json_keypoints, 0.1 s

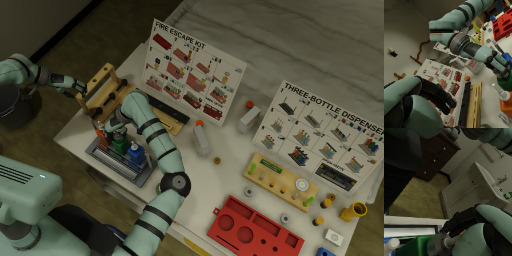R 470 88 159, 0 0 -100, -70 72 0, 28, tips 13 17 104, 20 58 105, 6 57 106. L 491 253 265, 14 -16 -98, -63 75 -21, 27, tips 12 -20 104, 20 -58 105, 5 -59 105. Base. Camera 203 -406 1192, 38 25 -89, 54 -84 0
{"right": {"points": [470.6, 87.7, 279.2, 487.0, 70.6, 159.2, 453.7, 104.7, 159.3], "thumb": [12.6, 17.1, 104.5], "index": [20.3, 58.1, 105.3], "middle": [5.5, 56.7, 105.5]}, "left": {"points": [474.3, 271.8, 381.9, 476.6, 270.0, 259.7, 505.8, 235.0, 269.7], "thumb": [12.4, -19.5, 104.0], "index": [20.0, -58.4, 105.0], "middle": [5.1, -59.1, 105.4]}, "base": [0.0, 0.0, 0.000]}

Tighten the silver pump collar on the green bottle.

{"right": {"points": [470.3, 87.9, 278.6, 477.9, 74.9, 158.6, 462.0, 100.6, 158.6], "thumb": [14.6, 38.1, 99.5], "index": [19.3, 50.1, 103.3], "middle": [4.5, 49.7, 102.5]}, "left": {"points": [474.4, 271.7, 381.8, 476.6, 270.1, 259.6, 505.9, 235.0, 269.6], "thumb": [12.5, -19.3, 104.1], "index": [19.9, -58.4, 105.0], "middle": [5.0, -59.1, 104.7]}, "base": [0.0, 0.1, 0.000]}
